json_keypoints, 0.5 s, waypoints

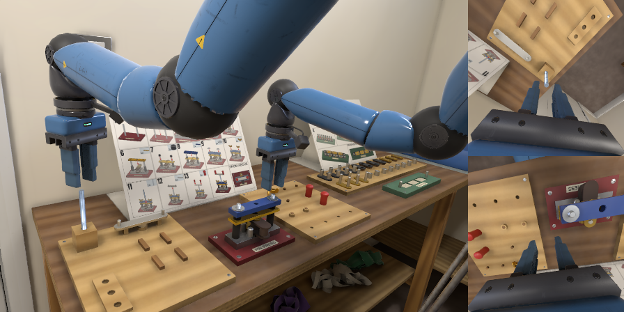R 514 -101 910, 0 0 -100, -2 100 0, 36. L 616 326 966, 0 0 -100, -50 87 0, 28. Base. Camera 2 450 1204, 74 -60 -30, -61 -79 7
{"right": {"points": [514.1, -101.0, 1029.8, 514.4, -128.6, 909.7, 513.2, -72.9, 909.8]}, "left": {"points": [616.6, 326.0, 1085.8, 604.3, 346.9, 965.8, 628.3, 305.5, 965.7]}, "base": [0.0, 0.0, 0.000]}

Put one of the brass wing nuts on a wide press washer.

{"right": {"points": [537.7, -124.7, 1013.8, 557.5, -144.5, 893.8, 518.1, -105.1, 893.8]}, "base": [-0.1, 0.0, 0.000]}
